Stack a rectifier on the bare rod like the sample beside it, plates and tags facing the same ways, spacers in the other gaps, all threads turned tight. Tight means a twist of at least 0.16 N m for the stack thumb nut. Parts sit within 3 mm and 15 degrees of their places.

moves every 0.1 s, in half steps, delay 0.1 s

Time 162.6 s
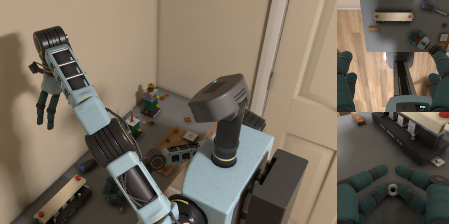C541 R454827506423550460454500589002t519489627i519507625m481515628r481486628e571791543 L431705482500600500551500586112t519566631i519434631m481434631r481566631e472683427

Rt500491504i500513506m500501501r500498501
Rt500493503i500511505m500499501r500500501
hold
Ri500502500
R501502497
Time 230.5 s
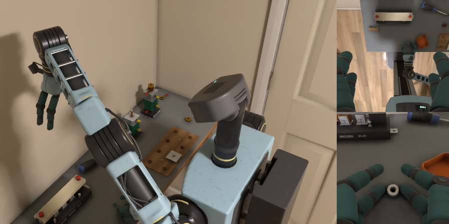C541 R468827495427550547554500584022t519480631i519519631m481520631r481479631e573803510 L431705482500600500551500586112t519566631i519434631m481434631r481566631e472683427

Rt500506500i500495500
Rt500506500i500495500
Rt500505500i500495500
Rt500506500i500495500
Rt500506500i500495500
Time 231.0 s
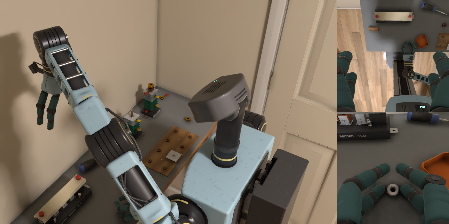C541 R468827495427550547554500584006t519489631i519511631m481520631r481479631e573803510 L431705482500600500551500586112t519566631i519434631m481434631r481566631e472683427

Rt500505500i500495500
Rt500502499i500497499m500496499r500504499
Rt500505498i500493497m500491498r500509498
Rt500504498i500494497m500492498r500508498
hold
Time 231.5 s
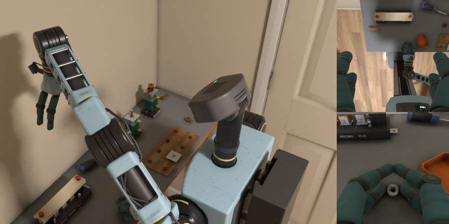C541 R468827495427550547554500584000t519494631i519507631m481518631r481482631e573803510 L431705482500600500551500586112t519566631i519434631m481434631r481566631e472683427

hold
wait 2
R502488499i500495498
R501474502e494500506
R502452511t500503498e495500511
R504438528e497498521
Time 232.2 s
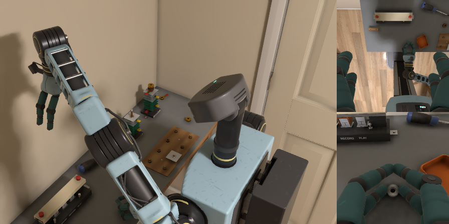C541 R468824495427550547554500584000t519495631i519507631m481516630r481484630e573803510 L431705482500600500551500586112t519566631i519434631m481434631r481566631e472683427

R508434569t500502499i500496498e511494541
R511438606e522486565
R513444635e530478584
R516446646e532470591
R515446649e533464593
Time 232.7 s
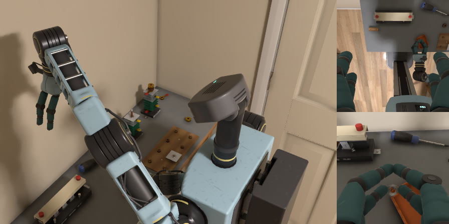C541 R469812514427551546554500584000t519494631i519507631m481516630r481484630e575801520 L431705482500600500551500586112t519566631i519434631m481434631r481566631e472683427

R515446649e534456590
R514446647e533448589
R515446649e533440586
R517446648e533432582
R517446648e534428576
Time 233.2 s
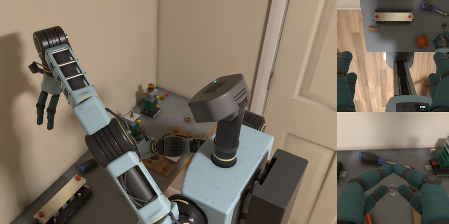C541 R472800547427550546553500585000t519494631i519507631m481516630r481484630e583791540 L431705482500600500551500586112t519566631i519434631m481434631r481566631e472683427

R516446646e531424568
R515448644e528424560
R515450637e524426551
R513454624e518434541
R512460600e511448531
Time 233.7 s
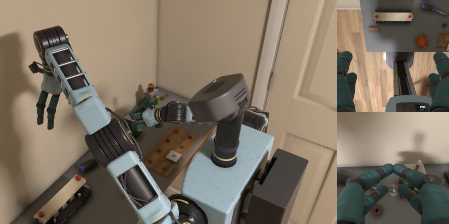C541 R475790579427550546553500585000t519494631i519507631m481516630r481484630e591775555 L431705483500600500551500586112t519566631i519434631m481434631r481566631e472683427

R508470574t500502499i500497498e504464521
R507482543
hold
hold
hold
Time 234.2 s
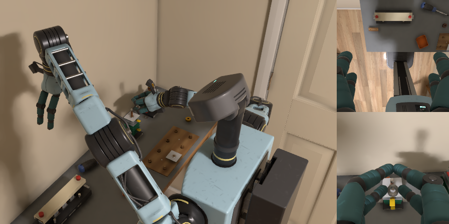C541 R476785592427550546554500584000t519494631i519508630m481516630r481484630e592767560 L431705483500600500551500586112t519566631i519434631m481434631r481566631e472683427

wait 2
R499500496
R500500493
hold
R501498494
hold
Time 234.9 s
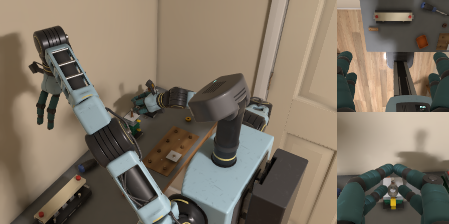C541 R476785591427550547554500584000t519494631i519508630m481516630r481484630e592767560 L431705483500600500551500586112t519566631i519434631m481434631r481566631e472683427

hold
R484500508
R469502518
R462506523
R468508517
R479510509
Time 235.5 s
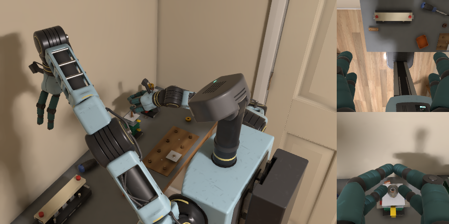C541 R471786594427550547554500584000t519494631i519508630m481516630r481484630e588770560 L431705483500600500551500586112t519566631i519434631m481434631r481566631e472683427

R491508504
R499508498
R502508499
R501510497
R501514497
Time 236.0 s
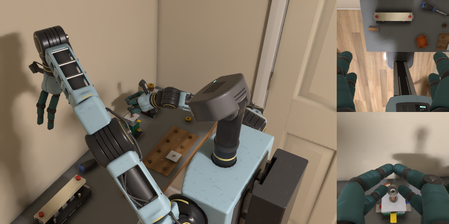C541 R469788596427550547554500584000t519494631i519508630m481516630r481484630e585772559 L431705483500600500551500586112t519566631i519434631m481434631r481566631e472683427

R501522497
R502528496
R502534496
R501536497e500510493
R501532497
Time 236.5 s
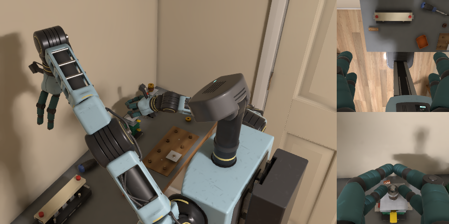C541 R469794595427550546554500584000t519494631i519508630m481516630r481484630e585774558 L431705483500600500551500586112t519566631i519434631m481434631r481566631e472683427

R501522497
R502512496
hold
hold
hold
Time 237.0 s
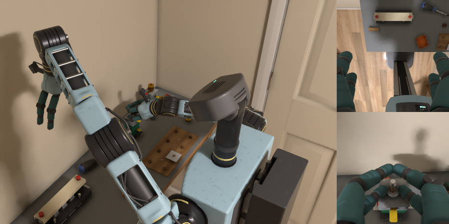C541 R470798595427550547554500584000t519494631i519508630m481516630r481484630e585775557 L431705483500600500551500586112t519566631i519434631m481434631r481566631e472683427

hold
hold
R500496500
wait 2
R501496497
hold
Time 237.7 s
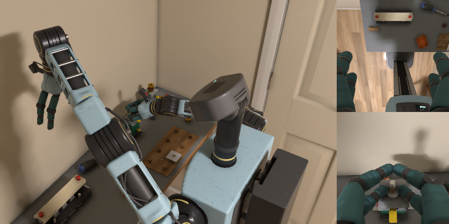C541 R469798596427550547554500584000t519494631i519508630m481516630r481484630e585775557 L431705483500600500551500586112t519566631i519434631m481434631r481566631e472683427

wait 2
R501500497t500498500i500500499m500499500r500501500
Rt500486501i500512501m500507500r500493500
Rt500478501i500525501m500516501r500484501
R502496496t500476501i500527501m500519501r500482501
R506482494t500481499m500514500
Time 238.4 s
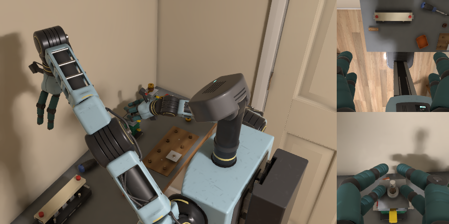C541 R469798596427550547554500584019t519482632i519518631m481522631r481478631e585775557 L431705483500600500551500586112t519566631i519434631m481434631r481566631e472683427

R517466489r500493500
R543450474
R570448453t500499500i500501500
R590474437498500494500e588436502
R599512424495498489500t500501500i500499500
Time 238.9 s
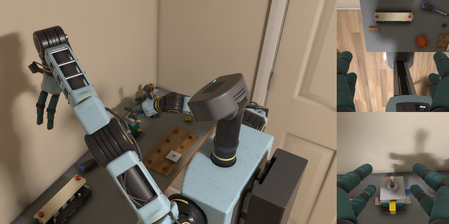C541 R475791592427550547554500584057t519463631i519536631m481535631r481465631e592770558 L431705483500600500551500586112t519566631i519434631m481434631r481566631e472683427

R596550421492498484500
R595574422489496483500
R593586426488498482500
R594590428488498482500e566504437
R589586431489498481500e559498441
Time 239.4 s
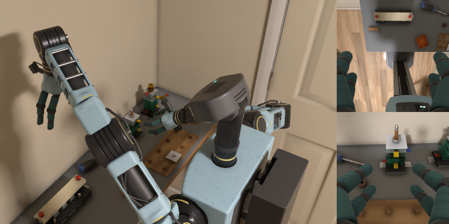C541 R496801577431559542552500585055t519464631i519536631m481536631r481465631e610764551 L431705483500600500551500586112t519566631i519434631m481434631r481566631e472683427

R582578436491498482500e553494446
R565562447493498486500
R547546462493498490500
R526526478
R512512489498500497500
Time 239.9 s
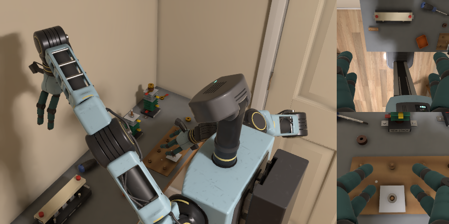C541 R512817564438569537551500586055t519464631i519536631m481536631r481465631e621764539 L431705483500600500551500586112t519566631i519434631m481434631r481566631e472683427

hold
hold
hold
R502512499
R503526498
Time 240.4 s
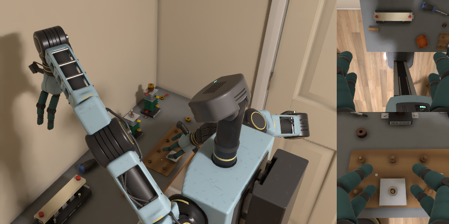C541 R513818563439570536551500586055t519464631i519536631m481536631r481465631e622764538 L431705483500600500551500586112t519566631i519434631m481434631r481566631e472683427

R503538498
R502536496
R501524497
R501510497
hold
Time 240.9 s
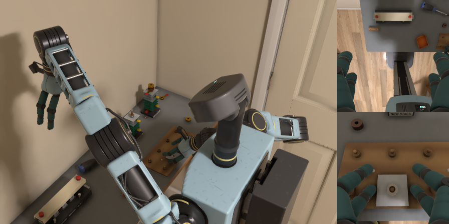C541 R514825563439570536551500586055t519464631i519536631m481536631r481465631e621767536 L431705483500600500551500586112t519566631i519434631m481434631r481566631e472683427

hold
hold
R501500497
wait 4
R499498498
Re497494509
hold
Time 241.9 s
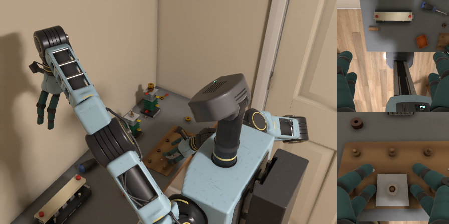C541 R513826563439570536551500586055t519464631i519536631m481536631r481465631e621767536 L431705483500600500551500586112t519566631i519434631m481434631r481566631e472683427

hold
hold
hold
R501496497
hold
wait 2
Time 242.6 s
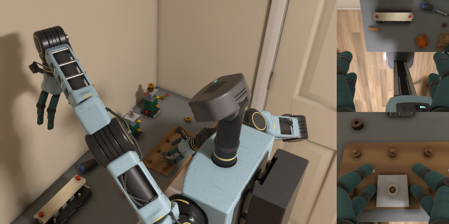C541 R513825563439570536551500586055t519464631i519536631m481536631r481465631e621766537 L431705483500600500551500586112t519566631i519434631m481434631r481566631e472683427

Rm500496500r500504500
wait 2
Rm500498500
hold
Rm500497500r500502499
Rm500496500r500503499
Rm500496500
Rm500495500r500504499
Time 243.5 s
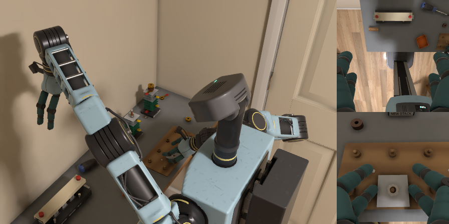C541 R513825563439570536551500586055t519464631i519536631m481532631r481468631e621766537 L431705483500600500551500586112t519566631i519434631m481434631r481566631e472683427

hold
Rr500505500
hold
Rm500496499
hold
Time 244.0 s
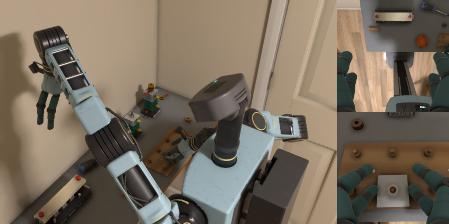C541 R513825563439570536551500586055t519464631i519536631m481531632r481468631e621766537 L431705483500600500551500586112t519566631i519434631m481434631r481566631e472683427

R501488497
R501476497
R497456499
R488438508
R465416526m500502500r500498500e475472556
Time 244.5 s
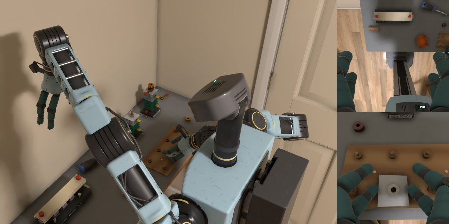C541 R513822563439571536551500586055t519464631i519536631m481529631r481471631e621765538 L431705483500600500551500586112t519566631i519434631m481434631r481566631e472683427

R438398544e449464585
R431404548e437460590
R455438533
hold
hold
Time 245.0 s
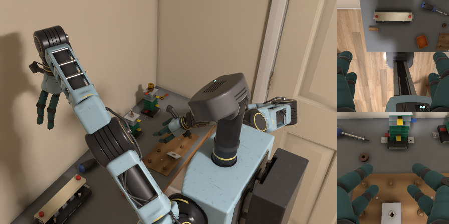C541 R503804571439571536551500586055t519464631i519536631m481531631r481469631e613758552 L430705483500600500551500586112t519566631i519434631m481434631r481566631e472683427

hold
hold
hold
R511512491m500504500r500495500
R523528480
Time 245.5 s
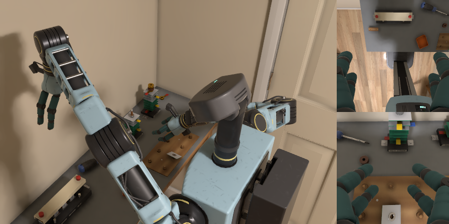C541 R503804571439571536551500586055t519464631i519536631m481531631r481469631e612758552 L431705483500600500551500586112t519566631i519434631m481434631r481566631e472683427

R541552468m500504500
R552568458e540522442
R551568461e539516443
R541554468e527508458
R524532482499500498500e517506474
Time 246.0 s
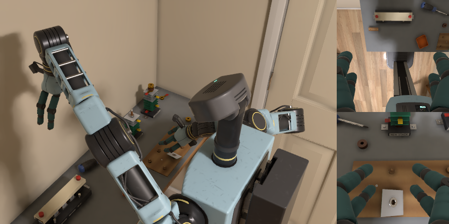C541 R510814565439570536551500586055t519464631i519536631m481535631r481464631e619762542 L431705483500600500551500586112t519566631i519434631m481434631r481566631e472683427

R512514489
hold
hold
R501498497
R502498499
R506500508
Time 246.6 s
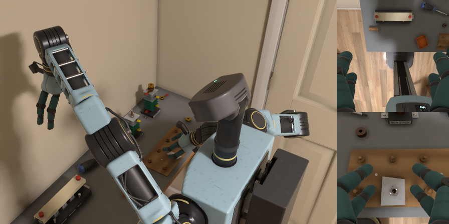C541 R513818563439571536551500586055t519464631i519536631m481535631r481464631e622763538 L431705483500600500551500586112t519566631i519434631m481434631r481566631e472683427

R511502517e506500491
R516502523e508500487
R517502525e509502484
R512504518
R508506509
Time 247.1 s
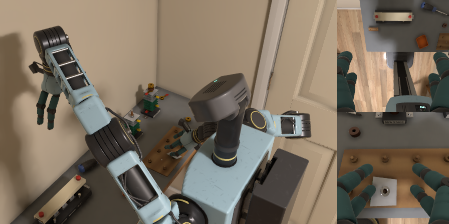C541 R516819568439571536551500586055t519464631i519536631m481535631r481464631e623763537 L431705483500600500551500586112t519566631i519434631m481434631r481566631e472683427

R503508501
R501508497
R498508494
R498508494
R497508492
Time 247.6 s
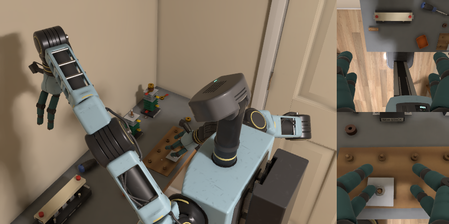C541 R516821568439571536551500586055t519464631i519536631m481535631r481464631e623764536 L431705483500600500551500586112t519566631i519434631m481434631r481566631e472683427

R497508492
R498506494
R498506494
hold
hold
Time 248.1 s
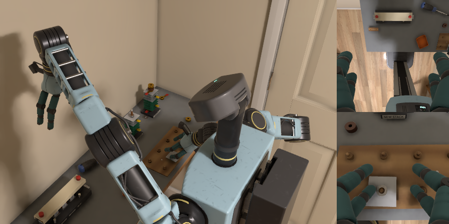C541 R516823567439571536551500586055t519464631i519536631m481535631r481464631e622765535 L431705483500600500551500586112t519566631i519434631m481434631r481566631e472683427

R501494497
R501490497
R497482492
R495478489
R489478481
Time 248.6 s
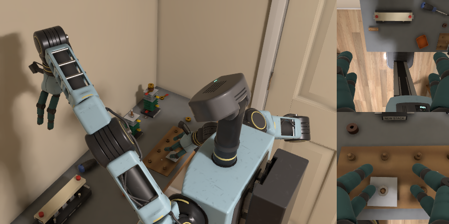C541 R515821567439571536551500586055t519464631i519536631m481535631r481464631e622765535 L431705483500600500551500586112t519566631i519434631m481434631r481566631e472683427

R488480474e494504506
R490486478
hold
hold
hold
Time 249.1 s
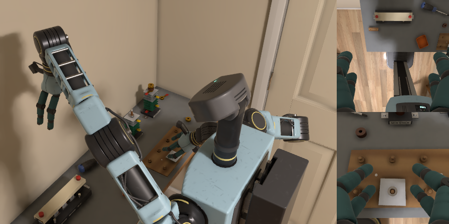C541 R513818563439571536551500586055t519464631i519536631m481535631r481464631e622766536 L431705483500600500551500586112t519566631i519434631m481434631r481566631e472683427

hold
hold
R501500497
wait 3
R501514497500502500500
R501528497500506500500
R502538499
R502536499
